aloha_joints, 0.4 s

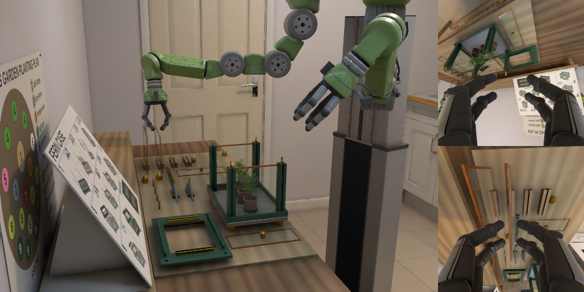R joints 29 30 48 19 150 127 -56, 592 -407 167, 6 25 -97, -97 26 0, 21, tips 18 -18 146, 18 18 147, -18 18 147, -18 -18 146. L joints 41 -13 82 61 108 -152 -83, 500 352 334, 50 -41 -76, 64 77 0, 52, tips 18 34 147, 18 -33 146, -18 -33 146, -18 34 146. Torso joints 841. Base. Camera 1160 1140 550, -46 -85 -27, -88 48 -1
[0.723, -0.222, 1.433, 1.062, 1.892, -2.661, -1.442, 0.41, 0.018, 0.034, 0.147, 0.018, -0.033, 0.146, -0.018, -0.033, 0.146, -0.018, 0.034, 0.146, 0.505, 0.529, 0.842, 0.340, 2.618, 2.210, -0.978, 0.16, 0.018, -0.018, 0.146, 0.018, 0.018, 0.147, -0.018, 0.018, 0.147, -0.018, -0.018, 0.146, 0.841, 0.000, 0.000, 0.000]

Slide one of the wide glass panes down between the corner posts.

[0.724, -0.223, 1.434, 1.062, 1.893, -2.662, -1.442, 0.41, 0.018, 0.034, 0.146, 0.018, -0.034, 0.146, -0.018, -0.034, 0.146, -0.018, 0.034, 0.146, 0.504, 0.523, 0.758, 0.376, 2.676, 2.113, -0.937, 0.16, 0.018, -0.018, 0.146, 0.018, 0.018, 0.147, -0.018, 0.018, 0.147, -0.018, -0.018, 0.146, 0.841, 0.000, 0.000, 0.000]
